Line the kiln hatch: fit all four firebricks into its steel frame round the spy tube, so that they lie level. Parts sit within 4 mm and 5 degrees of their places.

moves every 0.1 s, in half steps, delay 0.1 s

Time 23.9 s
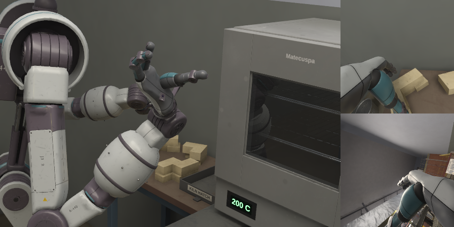C518 R503559518549445433414457472119t521486652i530630654m506630655e422683544 L487689754516598508485510402115t521510653i530375654m506375654e366664752

L500518500
L500528500502500501500
L500534500
L500530500
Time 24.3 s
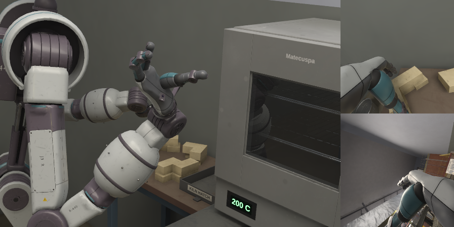C518 R503559518550445433414457472119t521486652i530630654m506630655e422683544 L487693754515598508485510402115t521510653i530375654m506375654e365665751

L500524500
L502514501502498501500e502500501
L500508500
hold
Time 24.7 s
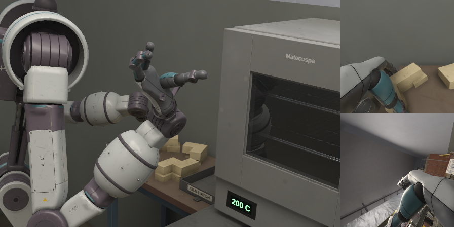C518 R503559518549445433414457472119t521486652i530630654m506630655e422683544 L488697754515599509486511402115t521510653i530375654m506375654e365666750

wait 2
Lt500498500i500503500m500502500
Lt500495500i500506500m500505500
Lt500495500i500506500m500505500
Lt500495500i500505500m500505500
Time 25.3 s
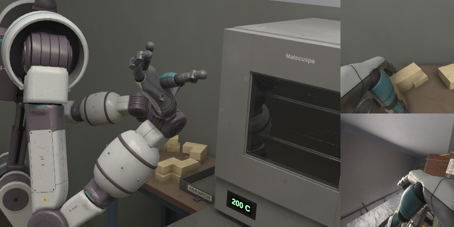C518 R503559518549445433414457472119t521486652i530630654m506630655e422683544 L487698754514599509486511402109t521507653i530379655m506377654e365666750

Lt500495500i500501500m500505500
Lt500495500m500505500
Lt500495500m500505500
Lt500501500m500505500
Lt500494501i500505501m500502500
